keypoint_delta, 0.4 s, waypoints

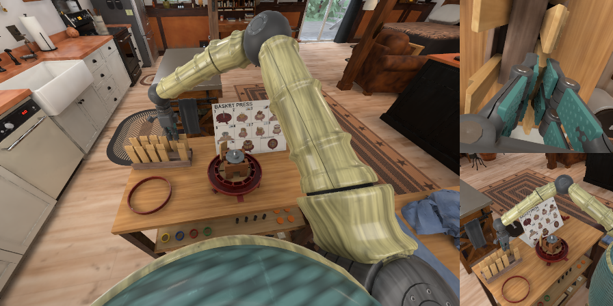R -298 554 650, 0 100 0, -8 0 100, 8. Base. Camera 706, 0 72 69, 100 0 0

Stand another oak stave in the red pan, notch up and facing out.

R502364499500500509501500492 B500500500
